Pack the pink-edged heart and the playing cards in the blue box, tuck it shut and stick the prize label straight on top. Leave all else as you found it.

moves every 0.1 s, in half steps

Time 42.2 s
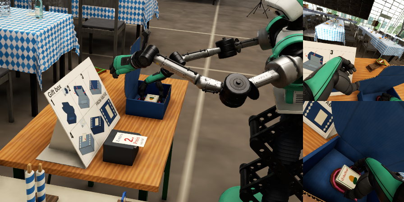C524 R514693696500600500402500518074t514502625i521591626m504591626r487591622l472593608e605642745 L482641644503564576600500496032t515476624i521429626m504430625r488429622l473427609e583632579

R500464500
R500442500
R496420501499498502500
R494404500501496503500
R489394501503496505500e486454506
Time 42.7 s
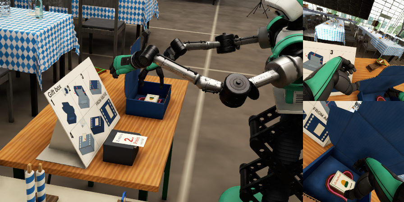C524 R513675696498600500401498517074t514502625i521591626m504591626r487592622l472593607e603636747 L482641644503564576600500496032t515476624i521429626m504430625r488429622l473427609e583632579

R488388498503496505500e484448504
R487388500502496507500e487450502
R492388500502494507500e489454501
R492388498502494507500e490452497
R492388498502494507500e489450495
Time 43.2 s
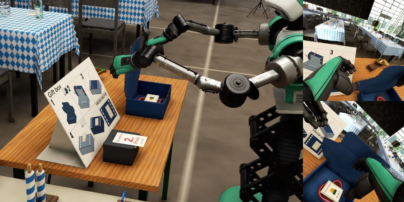C524 R510647695492600502401492512074t514502625i521591626m504591626r487592622l472593607e600624748 L482641644503564576600500496032t515476624i521429626m504430625r488429622l473427609e583632579

R490388499501496509500
R484392499501494509500
R470398501501494509500
R457410503503494509500
R448432505503494509500
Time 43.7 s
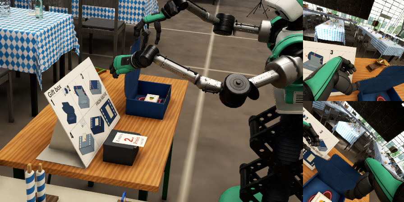C524 R503621696484599503402484507074t514502625i521591626m504591626r488592622l472593607e597611742 L482641644503564576600500496032t515476624i521429626m504430625r488429622l473427609e583632579

R446452506503494509500
R452474506501496509500
R465488506500496506500
R480498502501498504500
hold
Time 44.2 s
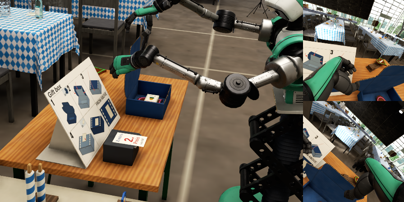C524 R493616697480598504402480503074t514502625i521591626m504591626r488592622l472593607e595606735 L482641644503564576600500496032t515476624i521429626m504430625r488429622l473427609e583632579

hold
hold
R500506500t501501500i500499500m500497500r500497500l500492502
R497516501t501507500i500493500m500492500r500492500l500486502
R496526501t500511500i500489500m500488500r500488500l500484501
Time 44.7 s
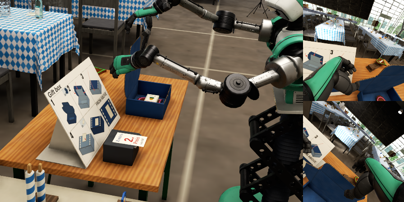C524 R493618697479598504402479504065t515506625i521587626m504586626r488586622l472582609e595607735 L482641644503564576600500496032t515476624i521429626m504430625r488429622l473427609e583632579

R496534501t500511500i500489500m500488500r500488500l500488500
R494542500t500510500i500489500m500488500r500488500l500496500e502516507
R493544502498502499500t500510500i500489500m500494500r500495500l501497500
R493540502t500509500i500494500m500494500r500495500
R493534502t500503500i500496500r500497500
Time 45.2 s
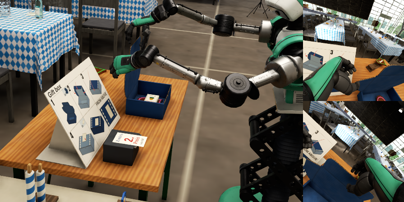C524 R491628697480598503402480504035t515521625i521572626m504572626r488573622l473573609e595611736 L482641644503564576600500496032t515476624i521429626m504430625r488429622l473427609e583632579

R493522502i500498500m500499500r500497500l500499500
R497514501t500506499i500495499m500498499
R500506500t500502500i500499500m500499500
Ri500501500
hold
hold
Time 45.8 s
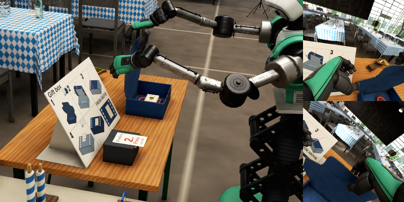C524 R490631697480598503402480504031t515523625i521570626m504570626r488571622l473573609e595613736 L482641644503564576600500496032t515476624i521429626m504430625r488429622l473427609e583632579

Rt500506500i500494500m500494500r500495500l500495500
Ri500494500
Rt500506500i500494500m500494500r500495500l500495500
Rt500505500i500494500m500494500r500495500l500495500
Rt500505500i500494500m500494500r500495500l500495500
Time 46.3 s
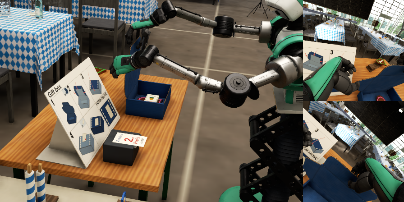C524 R490631697480598503402480504016t515531625i521562626m504562626r488564622l472566609e595613736 L482641644503564576600500496032t515476624i521429626m504430625r488429622l473427609e583632579

Rt500505500i500494500m500494500r500495500l500495500
Rt500505500i500494500m500494500r500495500l500495500
Rt500506500i500494500m500494500r500495500l500495500
Rt500506500i500493500m500494500r500495500l500495500
Rt500506499r500494500l500495500
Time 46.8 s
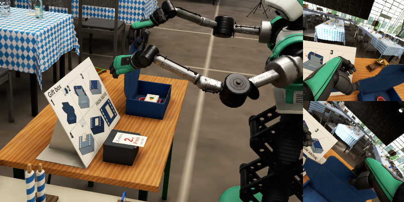C524 R490631697480598503402480504001t515537625i521554627m504553626r488556622l472558609e595613736 L482641644503564576600500496032t515476624i521429626m504430625r488429622l473427609e583632579

R502500501501500504500i500496498m500499499r500492500l500492500
R504500499501500509500t501511496i499493497m500498498r500492500l500492500
R508500500503500518500t502518493i499491496m500497498
R513502500506500527500t502521492i499492496m500497498
R519502500508500536500t502520492i499493496
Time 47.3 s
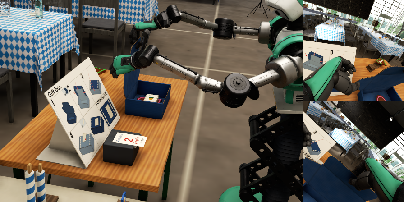C524 R492631697466594507406465504000t515537625i521552626m504550624r487548622l472549609e597616742 L482641644503564576600500496032t515476624i521429626m504430625r488429622l473427609e583632579

R525504495507500544500t502519493r500498499
R529508494508500549500
R531510493509500551500e529544547
R533512494509500551500e528544538
R536518492507500550500t501517493i500490496r501497498l502498499e528550530
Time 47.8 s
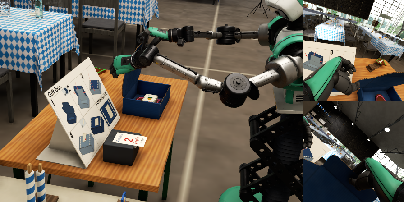C524 R497632696433573513426433500000t515538625i520554625m504551624r487549622l472551610e604627754 L482641644503564576600500496032t515476624i521429626m504430625r488429622l473427609e583632579

R536526492507500550500e528556519
R535536494510502549500e528558511
R533548495510502549500e527560502
R526562498508502549500e523558493
R515570498507502544500t500515495m500496498r501496498l500497499e515552484
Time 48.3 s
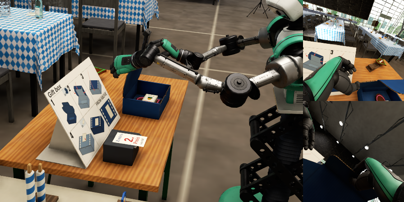C524 R506638694409537517461408493000t516541623i521554626m504552625r487550622l473551610e611641757 L483641644503564576600500496032t515476624i521429626m504430625r488429622l473427609e583632579

R504572501505502537500
R495562503504500528500
R493546502504500520500
R495532503503502509500
R495526503i499489496m501493497l500501500
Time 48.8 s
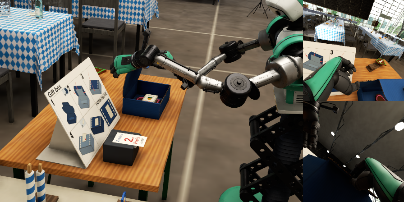C524 R508647694402512518486402489000t515540624i521555626m503554625r487550622l472548609e612648752 L483641644503564576600500496032t515476624i521429626m504430625r488429622l473427609e583632579

hold
hold
hold
Rt500507498i500494498m500496498r501497499
R493518502t499500500i500499500m500499500r500499500
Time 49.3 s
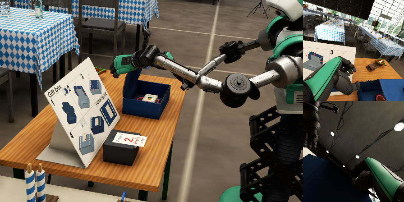C524 R508647694402511518487402489001t515539624i521556626m504555625r487551623l473549609e611648752 L483641644503564576600500496032t515476624i521429626m504430625r488429622l473427609e583632579

R495516503t500499500i500501500m500501500r500501500l500501500
Rt500499500i500501500m500501500r500501499l500502500
R497508501t500499500i500500499m500501499r500501499l500503500
R499506502t500498500i500500499m500501499r500501499l500503500
R504504501t500492500i500507499m501507499r501507499l498511501
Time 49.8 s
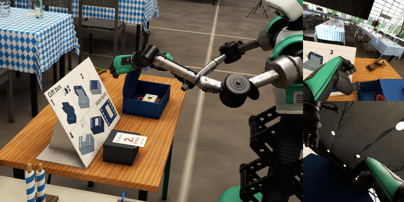C524 R508649694402513518485402489008t515537625i521561627m503559626r486555623l473552609e612649752 L482641644503564576600500496032t515476624i521429626m504430625r488429622l473427609e583632579

R511502499t500486500i499513498m501514499r501519498l499519500
R528500498t500488500i499512498m501513499r502517498l500517500
R542496500499500497500i499507498m501510499r502513497
R547492517494498494500i500502498r501502500l501505500
R545490537489498488500i500499499m500501499r500498501e532488552
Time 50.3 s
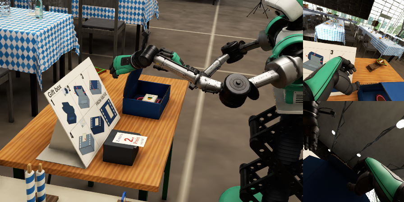C524 R517648695403517516482402492038t515523624i521577624m505576625r488574621l473572609e616650757 L482641644503564576600500496032t515476624i521429626m504430625r488429622l473427609e583632579

R531490562481494481500i500497500m499496501e540476567
R513488581474492475500i500495500m499495501r499497501e547468573
R494490592468488467500i500495501m500493500e550462574
R484488593464486462500m500493499e548454567
R477490587462486461500m500494499e545450558
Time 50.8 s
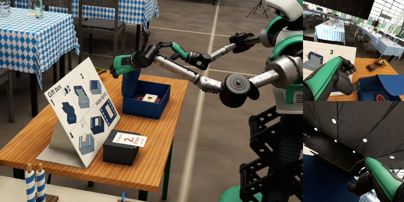C524 R518646715410544499456411513033t515523625i520571625m504572625r487571622l473573609e627641775 L482641644503564576600500496032t515476624i521429626m504430625r488429622l473427609e583632579

R475488580460486460500
R473490573460486460500m500496500
R472490569461486458500m500501500
R470488564462486459500
R471488560462486461500
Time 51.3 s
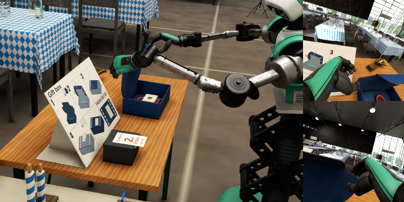C524 R512645732432567470427440532032t515523625i521571625m504570625r487571622l473573609e634628784 L482641644503564576600500496032t515476624i521429626m504430625r488429622l473427609e583632579

R474490551465488464500m500501500e496434511
R479492542468488467500e488428505
R480494538473490471500e487428500
R481494534476492476500e481438492
R484494531479494479500e482454490
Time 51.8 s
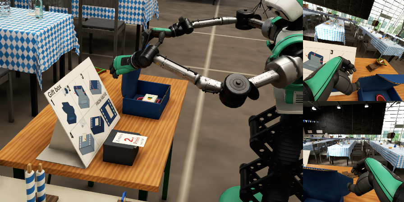C524 R507643741454571447412469536032t515523625i521571625m504570625r487571622l473573609e631612785 L482641644503564576600500496032t515476624i521429626m504430625r488429622l473427609e583632579

R483492528481496481500e483476488
R483498528479494479500e481508488
R480496530476492476500e472526483
R482498530474490475500
R484496524479490481500
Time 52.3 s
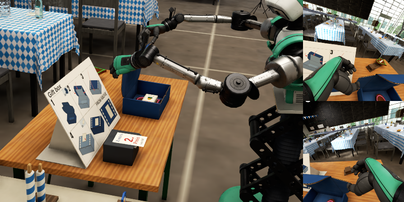C524 R503642748471566431406494534032t515523625i521571625m504570625r487571622l473573609e625613781 L482641644503564576600500496032t515476624i521429626m504430625r488429622l473427609e583632579

R489496515485494487500
R496498507
R499498502499500497500
hold
hold
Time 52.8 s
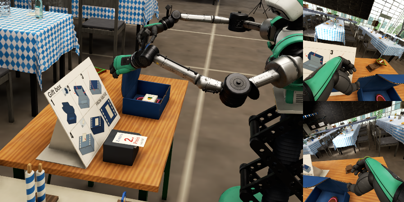C524 R502642750475564427405500532032t515523625i521571625m504570625r487571622l473573609e622615778 L482641644503564576600500496032t515476624i521429626m504430625r488429622l473427609e583632579

R499504496 L496504505500502500500
R499510491500502500500 L492508512
R495518482500504500500 L487514521500504500500
R493524477500506500500 L485520527499504502500
R492528470500506500500 L487526534501504503500
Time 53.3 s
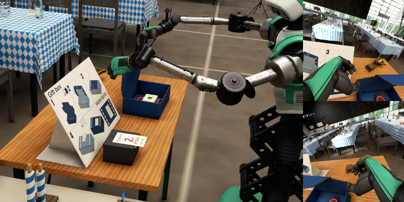C524 R501645747474564428406500534032t515523625i521571625m504570625r487571622l473573609e621615778 L480644648505564576600500493032t515476624i521429626m504430625r488429622l473427609e581632584

R490530470500506500500 L489528536
R491528468500506500500 L495528538500500500500
R490526472 L500526534
R492522472500502500500 L503526530500496500500
R493518477500502500500 L503522524
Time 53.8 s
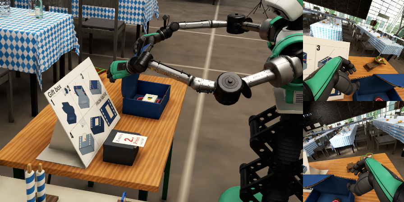C524 R498653739471564429407500538032t515523625i521571625m504570625r487571622l473573609e619616776 L479652657505564577600500494032t515476624i521429626m504430625r488429622l473427609e580635589

R495512484 L504516520
R497508491500502500500 L502508513
R499506496
L500500500
hold
hold
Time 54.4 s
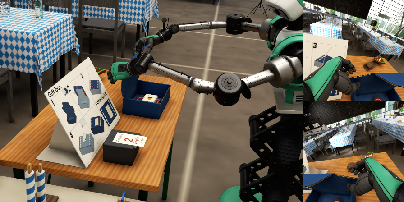C524 R497654737470564429408500539032t515523625i521571625m504570625r487571622l473573609e618617775 L479654660504564577600500494032t515476624i521429626m504430625r488429622l473427609e580636591

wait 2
Rt500505500i500497500m500495500r500494500l500495500 Lt500496500i500506500m500505500r500505500l500505500
hold
Rt500505500i500497501m500495500r500494500l500495500 Li500506500m500505500r500505500l500505500
Rt500505500i500497501m500495500r500494500l500495500 Lt500497500i500506500m500505500r500505500l500505500
Rt500505500i500496500m500495500r500494500l500495500 Lt500497500i500506500m500505500r500505500l500505500
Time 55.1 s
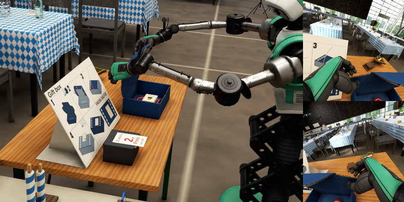C524 R497654737470564429408500539022t515529625i521567626m504564625r487563622l473567609e618617775 L479654660504564577600500494021t515472624i521437626m504436625r488435622l472433609e580636590

Rt500504500i500493500m500495500r500494499l500495500 Lt500497500i500506500m500505500r500505500l500505500
Rt500505500i500494500m500495500r500494499l500495500 Lt500497501i500506500m500505500r500505500l500506500
Rt500505500i500494500m500495500r500494500l500495500 Lt500496500i500506500m500505500r500505500l500505500
Rt500505500i500493500m500495500r500495500l500495500 Lt500495500i500507500m500505500r500505500l500506500
Rt499500500i500494500m500495500r500495500l500495500 Lt500494500m500505500r500505500l500506500
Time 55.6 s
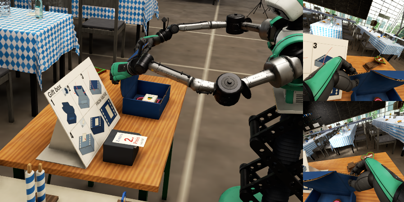C524 R497654737470564429408500539007t515535625i521558626m504556625r487554622l473559609e618617775 L479654660504564577600500494007t515467624i521446626m504444626r488443622l472442609e580636590

Ri500493500m500495500r500499500l500495500 Li500504499m500505500r500505500l500505500
Rt500505499i500497499m500500499r501498499l500494500 Lt500499500i500504499m500501500r500506500l501504500
Rt501513496i500495497m500500498r501498499 Lt500494498i500505498m500500499r500502499l501506500
Rt502520494i500492496m500497499l500496500 Lt501487495i499508497m500502498r500503499
Rt502520493i500493496m500496499r500497499 Lt501482493i499510496m500503498r501503498
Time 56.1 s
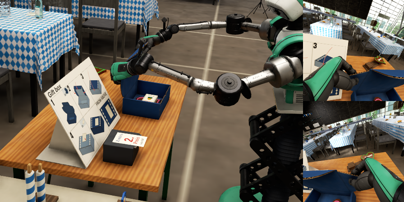C524 R497654737470564429408500539000t515538624i521551625m504553624r488554622l473551609e618617775 L479654660504564577600500494000t516464624i521450625m504447625r487447622l473450610e580636590

Rt501518494 Lt501484494
R502498501500504500500m500496498r501496498 L502500501500496500500i499512495m500504498
R502498501500508500500t501516494e503480505 L504500499500492500500
R504498499500516500500e505462506 L507500498500484500500m500503499r500502499
R509500499501522498500 L509500499498478499500t501484494
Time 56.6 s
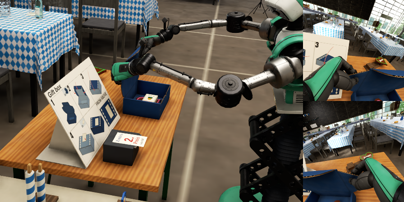C524 R497654737466564431410500544000t515539624i521551625m504553625r488554622l473550609e618613775 L479654660500564577600500500000t516463624i523451625m504449624r488448622l473451609e581637588

R514500496501528498500e508456507 L513500500498472499500
R514502494501530498500e510478507 L515500500501470498500e513500466
R513502493498532499500e512504510 L515500500501468498500
R511502493498536499500m501495498e508516507 L514500502500466500500
R513502491500542500500e503520503 L518502503500460500500
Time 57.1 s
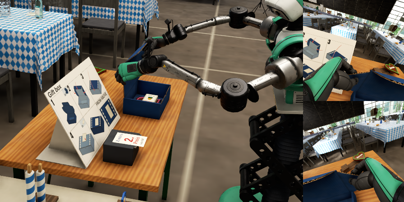C524 R500654736450564442424500565000t515539624i521551625m504553625r488555622l473550609e621609777 L482654659480565574597500526000t515464624i523452625m504448625r487446622l473451609e584637581

R516500488500546500500e492516493 L524502505500456500500
R517502484498548499500e483512486 L525502508501452498500
R517502478498548499500e474506477 L525502514501452498500m501504498r501506498
R520502470500548500500 L530502520501454498500
R518502462500544500500t503516494i499494498m500494497 L533502527500458500500
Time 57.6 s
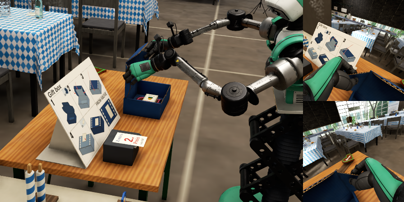C524 R504654733431564467456499590000t515539624i521551625m504553625r488555622l473550609e617611774 L487654660453564560579500561000t515463624i523451625m504448625r487446622l473451609e585642584

R518504455498538499500 L535504536502462501500
R519506452499532502500 L539506537501468503500
R525512453501524504500i499490496m501494497r500498499e471524464 L542512534503478505500
R530520457501514509500e486538479 L547518525503486509500t501485495i496514494
R537528468501506511500t500514495i499490496e501548496 L548526515503494511500
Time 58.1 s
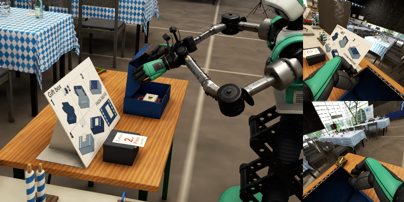C524 R509655724421560486481497598000t517540624i521555626m505552624r488550620l473550609e609616766 L496655665435560547560502580000t518463624i525448626m505450624r488451620l473451609e585647592

R544536474502500513500e511554505 L548534507502500513500
R544542478502498513500e516558509 L547542504504502514500t498484494i494516493m500499500r500499500
R541548481502498515500e519560506 L544548501504504514500
R538552485502496515500t498511496m500493496r500501501e522562505 L541552502502504513500t500484494m500501500
R534552485502496513500e523558501 L535552502502504513500
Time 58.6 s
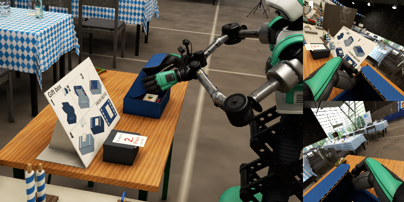C524 R520663721413548489483491598000t517541624i520558627m505554625r488551620l473550609e614629767 L507663663427548548558508581000t519463624i528448626m505450623r488450620l473451609e592654585

R527550487503496511500e520556498 L530550505503504511500i491517493
R520540489501496511500e518548495 L522540503501504509500
R514532490500498506500e516538496 L516534503500504506500
R507520492e509524497 L509522505
R502512492500498500500
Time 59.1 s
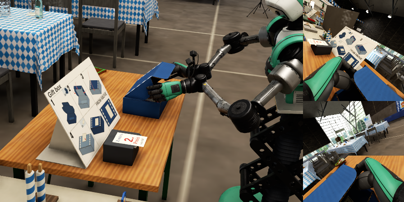C524 R525671720409540490484488598000t516541624i520558627m504553625r488551621l473550609e618640767 L512671663423540550558512581000t518463624i525448626m505451624r488450620l473451609e596657582

hold
hold
Rt498509497i500489496m500495497r500499500
R500502494t499503499i500496499m500498499e508510500 Lt500485495
R502502494t500499500i500501500m500501500r500501500e510516501
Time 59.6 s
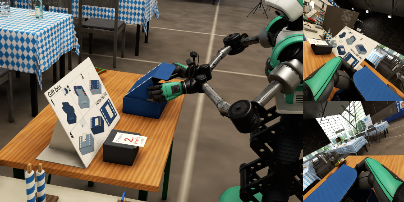C524 R525671719409540490484488598001t516540624i520559627m504553625r488551621l473550609e618641767 L512671663423540550558512581000t518464624i525448626m505451624r488450620l473451609e596658582

Rt500499500i500501500r500502500l500502500e510516501
R503502499t500498500i500501500m500502500r500503500l500503500
R503500499t500497500i500501499m500502500r500503500l500504500e510512501
R506498500t500495500i500504499m500505500r500507500l500506500e514516502 Lt502484494
R512496502t499489500i500509498m500511499r500512500l499516500e515516505
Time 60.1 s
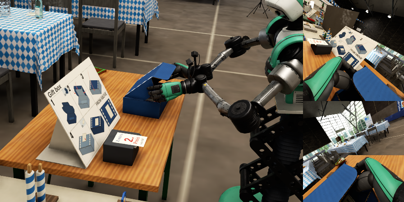C524 R527671719409541489483488598011t516536624i520565627m504559625r488557621l473556609e621645767 L512671663423540550558511581000t518464625i525449626m505451624r488450620l473451609e596658583

R523490507t499484500i500512497m500514499r500516500l500516500e524514512
R533486514t499481500i501517497m501519499r500518500l498519500e534516519
R544484528t500483500i501514499m500519500r500512501l500516500e550518528
R550482541t500489500i501507501m500511501r499512500l501512500e565518535
R549480557500498500500l501508499e572504543
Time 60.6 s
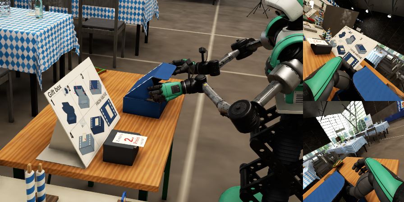C524 R537667725410541489483488598056t515513624i521584625m504583625r488580622l473582610e631649772 L512671664423540550558511580000t518465625i524449626m505451623r488450620l473451609e596658583

R543476564501498498500i500499501
R530468553504494493500r500502500
R513454531508488488500i500499500
R494442500512480481500
R482436471515474473500
